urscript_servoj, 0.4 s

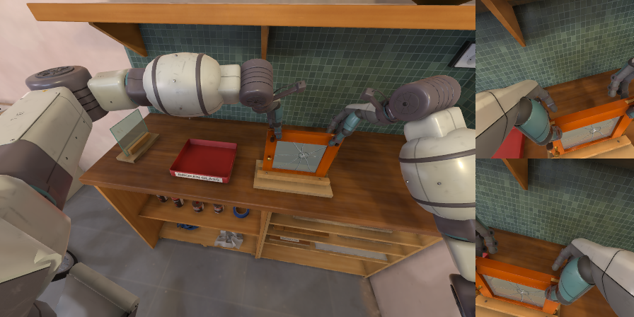R joints 55 29 -27 110 47 -92 42, 702 -98 239, -4 34 -94, 99 11 0, 33, tips 24 33 155, 30 96 154, 4 76 151. L joints 97 50 -86 121 53 -76 100, 657 89 248, 10 -33 -94, -95 -30 1, 27, tips 20 -37 154, 30 -96 155, 4 -72 151. Torso joints 562. Base. Head 22 43. Camera 114 30 605, 68 27 -69, 37 -93 0
servoj([0.9532, 0.5045, -0.4663, 1.9168, 0.8203, -1.6073, 0.7409]) # right
rq_move(185) # right
set_thumb([0.024, 0.033, 0.155]) # right
set_index([0.030, 0.096, 0.154]) # right
set_middle([0.004, 0.076, 0.151]) # right
servoj([1.6945, 0.8683, -1.5016, 2.1196, 0.9262, -1.3288, 1.7426]) # left
rq_move(198) # left
set_thumb([0.020, -0.037, 0.154]) # left
set_index([0.030, -0.096, 0.155]) # left
set_middle([0.004, -0.072, 0.151]) # left
set_torso([0.562])
set_base([0.000, 0.000, 0.0000])
set_head([0.3810, 0.7565])

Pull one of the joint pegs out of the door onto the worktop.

servoj([0.9549, 0.5024, -0.4681, 1.9213, 0.8176, -1.6086, 0.7459]) # right
rq_move(225) # right
set_thumb([0.022, 0.056, 0.148]) # right
set_middle([0.007, 0.057, 0.141]) # right
servoj([1.6921, 0.8671, -1.5026, 2.1173, 0.9245, -1.3333, 1.7532]) # left
rq_move(230) # left
set_thumb([0.023, -0.073, 0.142]) # left
set_middle([0.007, -0.051, 0.141]) # left
set_base([0.000, 0.000, 0.0004])
